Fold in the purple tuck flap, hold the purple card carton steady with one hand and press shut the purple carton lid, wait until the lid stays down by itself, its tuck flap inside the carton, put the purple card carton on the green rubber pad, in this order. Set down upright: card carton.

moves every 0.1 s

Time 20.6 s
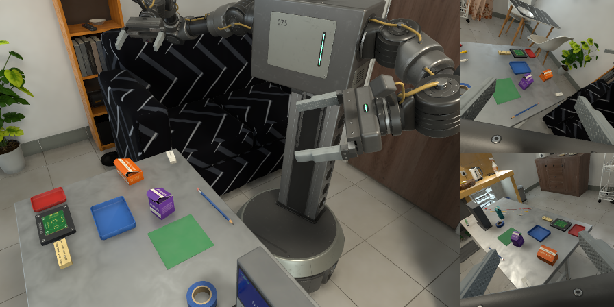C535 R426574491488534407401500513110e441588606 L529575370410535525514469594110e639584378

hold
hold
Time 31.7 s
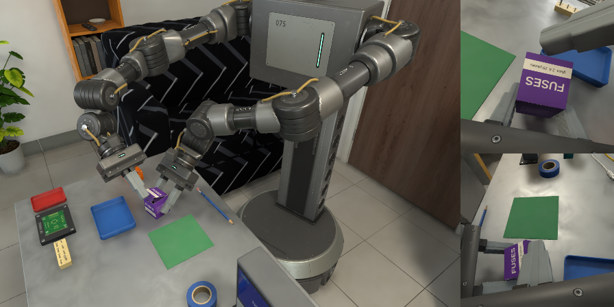C535 R447638395557564449434499425000e440577484 L451653401449564443425500566046e539586410

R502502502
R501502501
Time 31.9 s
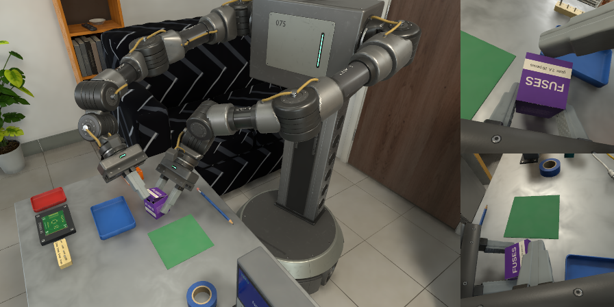C535 R447638395557564449434499425000e439578485 L451653401449564443425500566046e539586410

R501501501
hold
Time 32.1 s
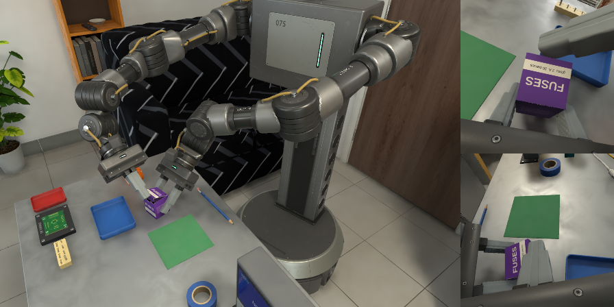C535 R448639395557564449434499425000e439578485 L451653401449564443425500566046e539586410

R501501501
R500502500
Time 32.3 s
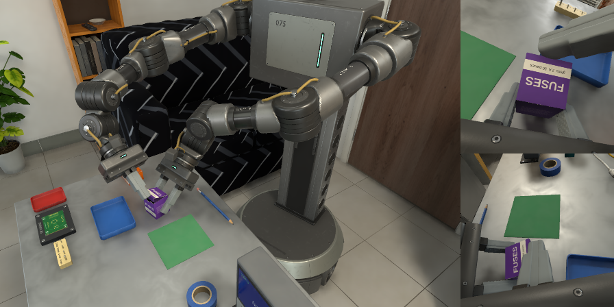C535 R448639395557564449434499425000e439578486 L451653401449564443425500566046e539586410

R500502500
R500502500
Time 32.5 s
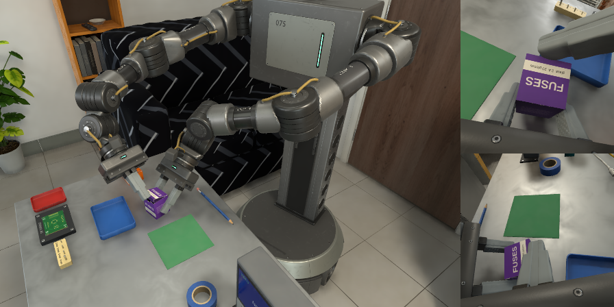C535 R448639395557564449434499425000e439578485 L451653401449564443425500566046e539586410

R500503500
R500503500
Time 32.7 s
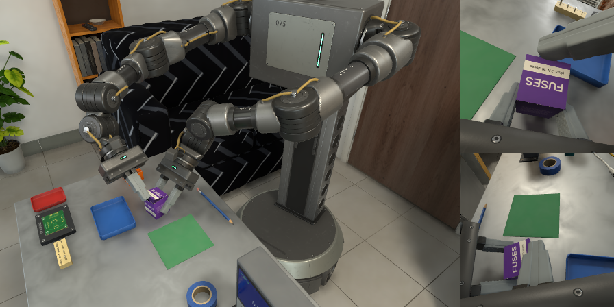C535 R448640395557564449434499425000e439578485 L451653401449564443425500566046e539586410

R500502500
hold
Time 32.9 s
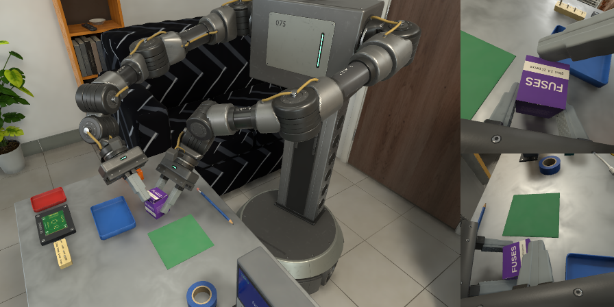C535 R447640395557564449434499425000e439579485 L451653401449564443425500566046e539586410

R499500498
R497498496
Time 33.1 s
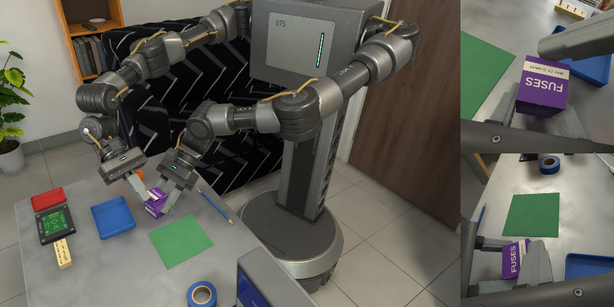C535 R447640395557564449434500425000e440579485 L450653401449564443425500566046e539586410

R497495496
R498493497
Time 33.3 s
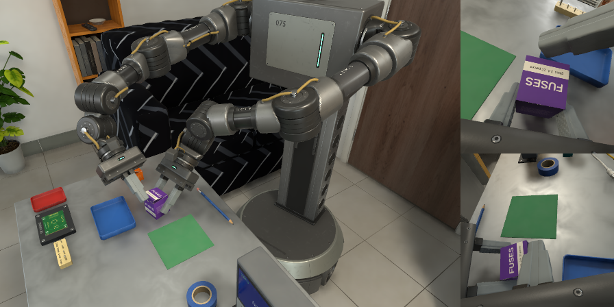C535 R447639394557564449434499425000e441577483 L451653401449564443425500566046e539586410

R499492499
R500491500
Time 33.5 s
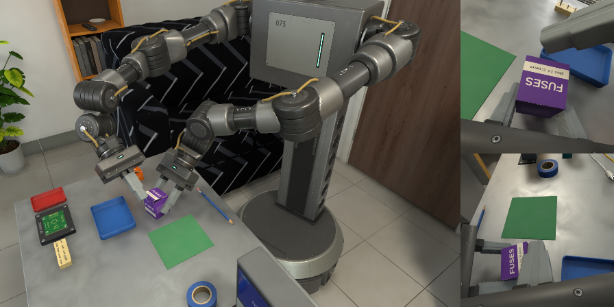C535 R446638394557564449434499425000e441576482 L451653401449564443425500566046e539586410

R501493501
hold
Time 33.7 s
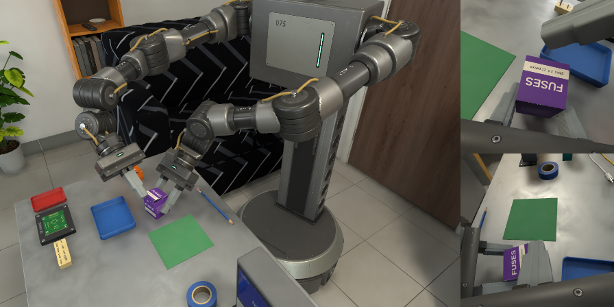C535 R447636394557564449434499425000e440576483 L451653401449564443425500566046e539586410

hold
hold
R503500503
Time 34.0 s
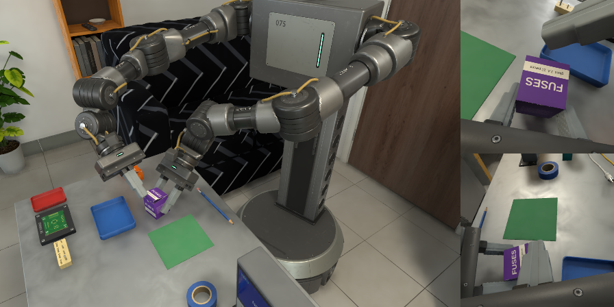C535 R447636394557564449434499425000e440576483 L450653401449564443425500566046e539586410

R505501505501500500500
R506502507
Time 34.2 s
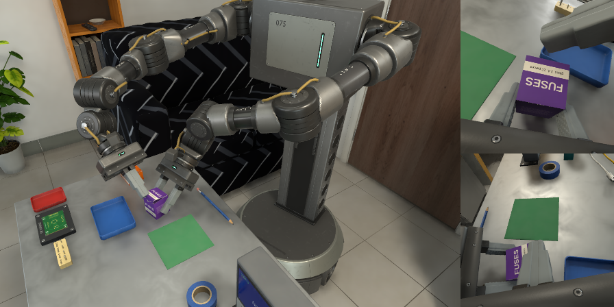C535 R448636395557565449434500425000e439576485 L451653401449564443425500566046e539586410

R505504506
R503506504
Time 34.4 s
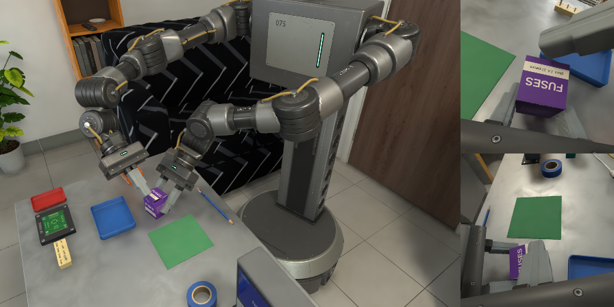C535 R449637396557565450434500425000e437578487 L450653401449564443425500566046e539586410

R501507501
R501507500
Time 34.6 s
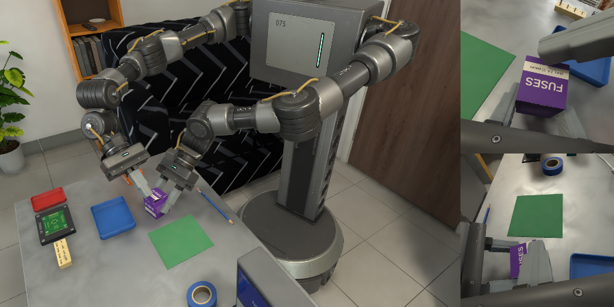C535 R449638397557565450434500425000e437579488 L450653401449564443425500566046e539586410

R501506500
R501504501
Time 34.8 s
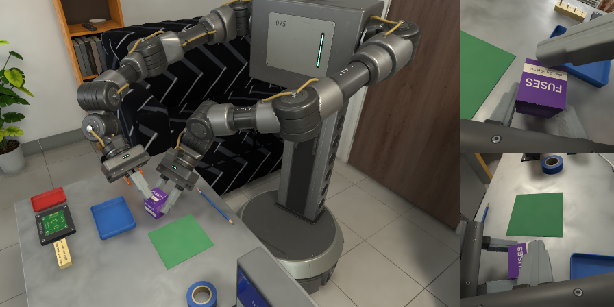C535 R449640396557565449434500425000e437579488 L451653401449564443425500566046e539586410

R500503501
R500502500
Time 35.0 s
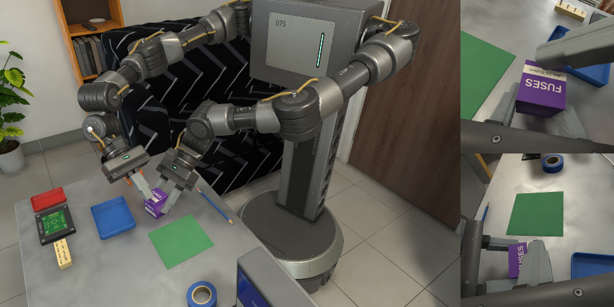C535 R449640397557565450434500425000e437580488 L451653401449564443425500566046e539586410

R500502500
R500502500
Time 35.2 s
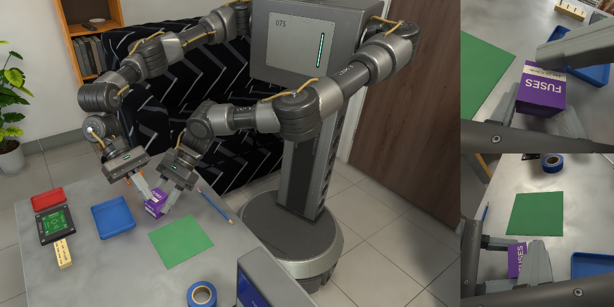C535 R449641397557565449434500425000e438580487 L451653401449565443425500566046e539586410

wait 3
R500500500
R500497500 L500500500500500500514
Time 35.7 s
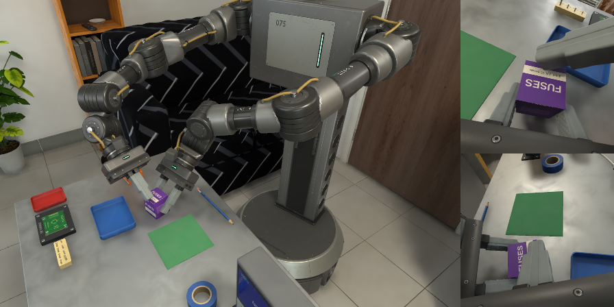C535 R449641397557564449434500425000e438580487 L451653401449565443425500566046e539586410

R499491501500502500500
R497485502500503500500
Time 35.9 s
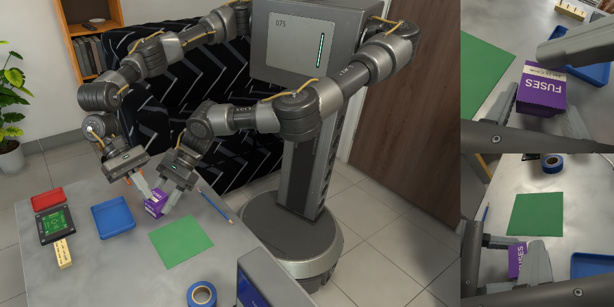C535 R449640397557565450434500425000e437579488 L451653401449565443425500566053e539586410

R494479505500506500500 L500499500
R491474508500508500500
